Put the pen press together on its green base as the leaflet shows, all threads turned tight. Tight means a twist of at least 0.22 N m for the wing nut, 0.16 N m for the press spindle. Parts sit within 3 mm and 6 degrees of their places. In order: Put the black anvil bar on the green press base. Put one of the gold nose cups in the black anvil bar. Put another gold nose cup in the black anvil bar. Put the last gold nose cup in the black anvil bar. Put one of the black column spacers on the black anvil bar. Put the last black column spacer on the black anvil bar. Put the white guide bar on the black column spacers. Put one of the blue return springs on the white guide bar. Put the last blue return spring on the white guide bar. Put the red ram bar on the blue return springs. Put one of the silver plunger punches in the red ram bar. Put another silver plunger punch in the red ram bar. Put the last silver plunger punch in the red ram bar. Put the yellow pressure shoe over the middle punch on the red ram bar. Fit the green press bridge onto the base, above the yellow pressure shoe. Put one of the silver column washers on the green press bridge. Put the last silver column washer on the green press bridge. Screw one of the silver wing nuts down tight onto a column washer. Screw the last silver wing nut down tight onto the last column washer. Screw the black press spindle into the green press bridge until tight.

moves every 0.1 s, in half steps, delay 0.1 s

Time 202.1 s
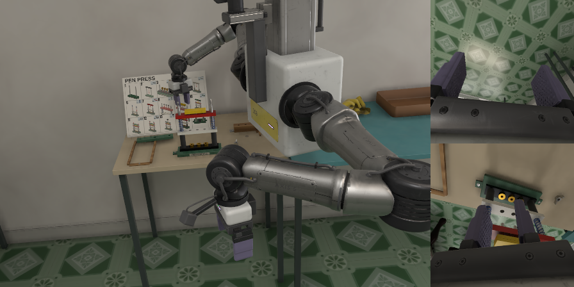C527 R449668681500600500591500541039e523587690 L498649420500600500471500596094e576608394

R453534516500556500500
R453534516502556501500
R453532516502556501500
R453532516500556500500
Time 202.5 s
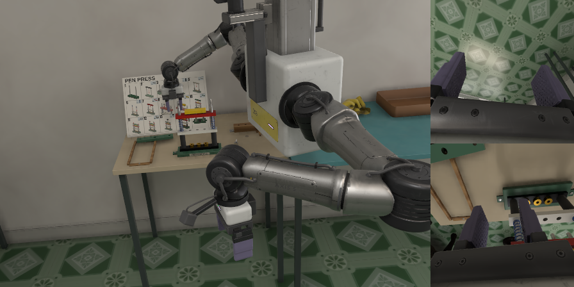C527 R440674684500600500600500505045e515592691 L498649420500600500471500596094e576608394

R453534516500556500500
R451534515502554501500
R453534516502554501500
R453534516502556501500
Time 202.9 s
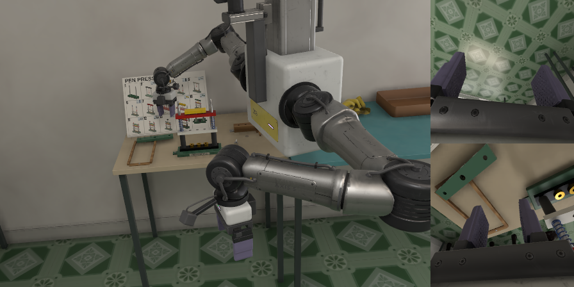C527 R429683688501600500592499460045e502600690 L498649420500600500471500596094e576608394

R453534516502556501500
R453532516502556501500
R453532516500556500500
R453534516500556500500
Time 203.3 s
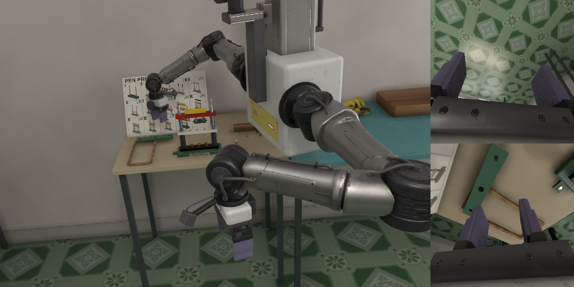C527 R419690691501600500568499426045e492608688 L498649420500600500471500596094e576608394

R453534516502554501500
R453534516502554501500
R454532514502554501500
R459528514502550501500
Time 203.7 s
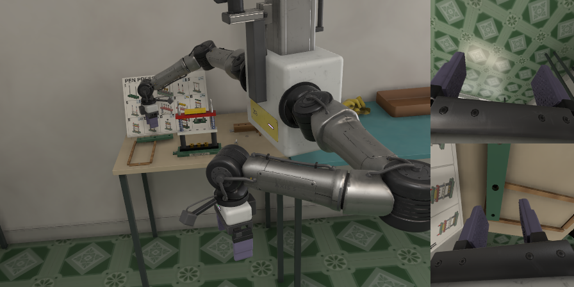C527 R409697695501600500533500406045e482617683 L498649420500600500471500596094e576608394

R467524512502540501500
R477516508500528500500
R489508503
hold
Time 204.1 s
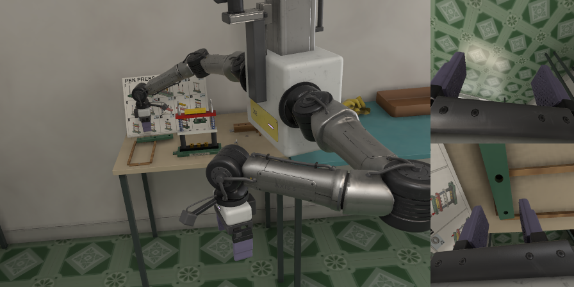C527 R404700696501600500512499401045e477622679 L498649420500600500471500596094e576608394

R500500500502500501500
R500500500
hold
R500510500
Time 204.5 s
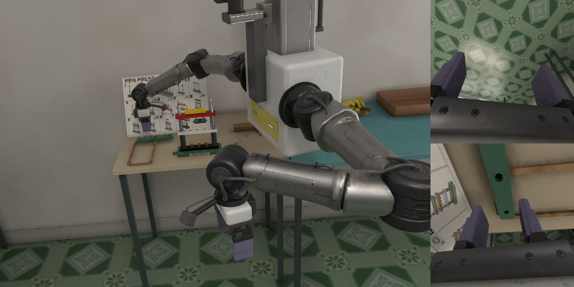C527 R404700696500600500512500401045e477622679 L498649420500600500471500596094e576608394

R500538500
R500558500e480524483
R501562498
R498550499499500502500
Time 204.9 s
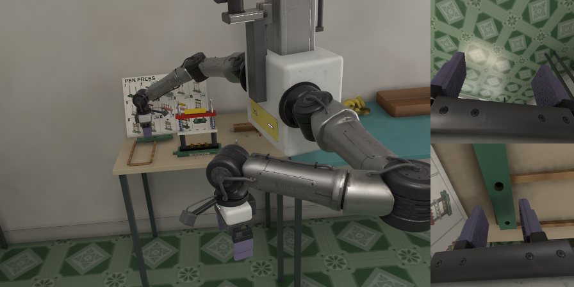C527 R404710696501600500512500401045e473626676 L498649420500600500471500596094e576608394

R499540502
R499526502
R500514500
hold
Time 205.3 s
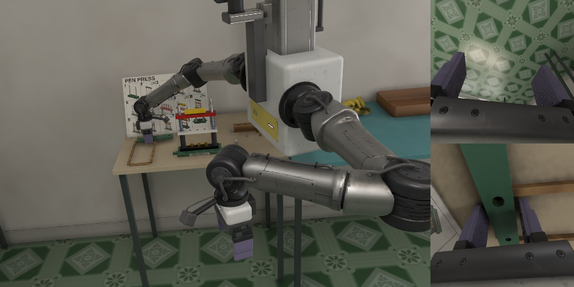C527 R404717696500600500512500401045e471630674 L498649420500600500471500596094e576608394

hold
R500498500500500500460
R500500500500500500460
R500500500500500500460
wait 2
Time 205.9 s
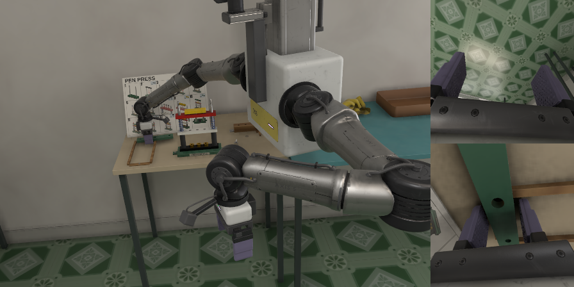C527 R404717696500600500512500401040e471630674 L498649420500600500471500596094e576608394

R500500500500500500464
hold
hold
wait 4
R503468499
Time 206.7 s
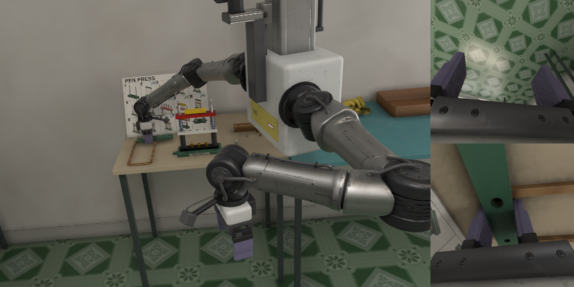C527 R404717696500600500512500401032e471630674 L498649420500600500471500596094e576608394

R506436497
R521414491500502500500
R536408478
R547406471501502498500
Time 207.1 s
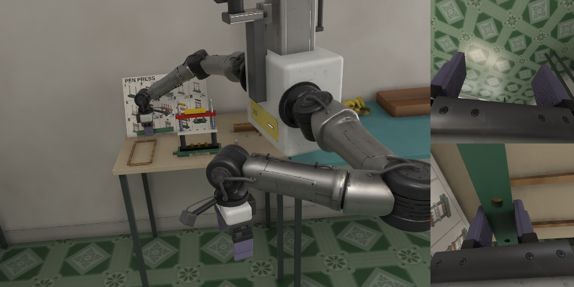C527 R408702694499600500511500401032e481619682 L498649420500600500471500596094e576608394

R551410468501504498500
R549412467498504499500
R548410469
R550410470498502499500
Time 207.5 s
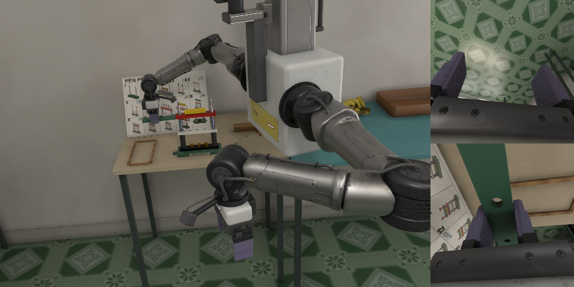C527 R418686687499600500509500400032e491609687 L498649420500600500471500596094e576608394

R550410470501504498500
R548410469e558462510
R548410469498502499500e559472508
R549410467498504499500e558472506
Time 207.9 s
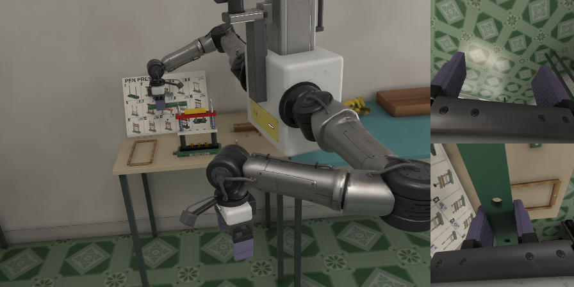C527 R429665680500600500507500400032e508597691 L498649420500600500471500596094e576608394

R552414466
R559426461
R571442456498502499500
R581468450498504499500
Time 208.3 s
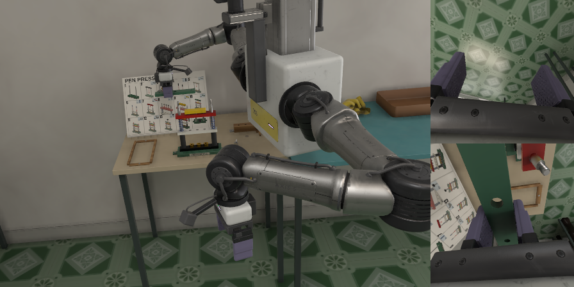C527 R440651673499600500505500400032e517592691 L498649420500600500471500596094e576608394

R583490446499504497500
R573506452
R557512465500502500500
R533518481
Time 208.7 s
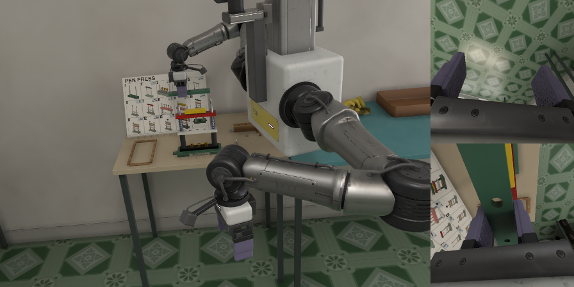C527 R457651662499600500502500400032e532585689 L498649420500600500471500596094e576608394

R513520493e500508500
R501514498499500497500
hold
hold
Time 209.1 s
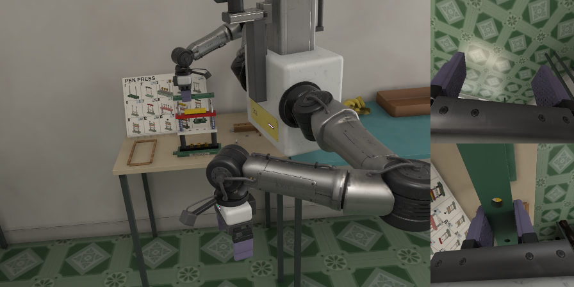C527 R459654661500600500502500400032e532586689 L498649420500600500471500596094e576607394

hold
hold
hold
R499500502
R499504502
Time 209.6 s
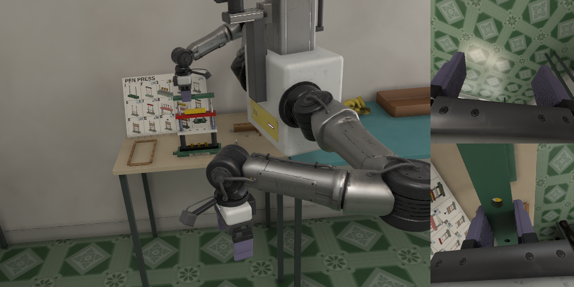C527 R459655661500600500502500400032e532586689 L498649420500600500471500596094e576607394

R499506502
R498508499
R500508500
R500506500
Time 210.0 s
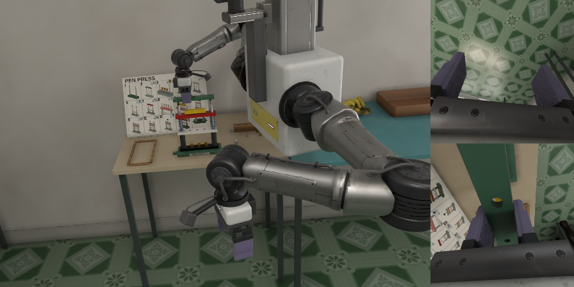C527 R459657661500600500502500400032e531586689 L498649420500600500471500596094e576607394

R499506502
R499506502
hold
hold
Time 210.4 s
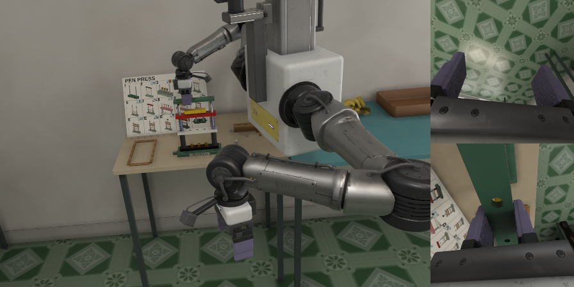C527 R459658661500600500502500400032e531586690 L498649420500600500471500596094e576607394

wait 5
R498506504
R498514504
R499518502
R499516502
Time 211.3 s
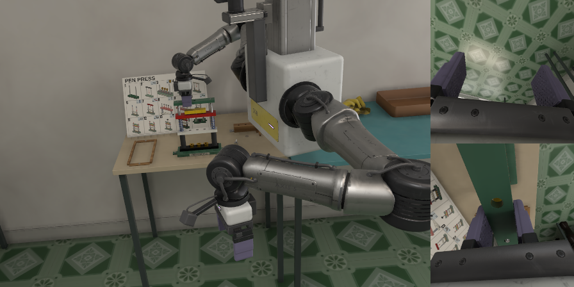C527 R459661661500600500502500400032e530587690 L498649420500600500471500596094e576607394

R499508502
R499502502
hold
hold
R499500502500500500510
